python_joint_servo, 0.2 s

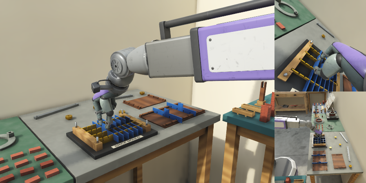R joints -16 80 96 -8 -44 11, 705 186 46, 1 -2 -100, 99 15 0, 6, tips 15 29 122, 15 66 123, 7 32 70, -8 29 65, -17 31 57. Torso joints 697. Base. Camera 70 438 337, 83 -49 -27, -51 -86 -1
arm.servo_j([-0.282, 1.403, 0.096, -0.142, -0.765, 0.196])
arm.gripper.move(0.006)
arm.move_thumb(0.015, 0.029, 0.122)
arm.move_index(0.015, 0.066, 0.123)
arm.move_middle(0.007, 0.032, 0.070)
arm.move_ring(-0.008, 0.029, 0.065)
arm.move_little(-0.017, 0.031, 0.057)
torso.move(0.697)
base.move(0.000, 0.000, 0.000)

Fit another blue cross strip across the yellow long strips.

arm.move_thumb(0.015, 0.028, 0.122)
arm.move_index(0.015, 0.067, 0.123)
arm.move_middle(0.007, 0.032, 0.071)
arm.move_ring(-0.007, 0.029, 0.064)
arm.move_little(-0.017, 0.031, 0.058)
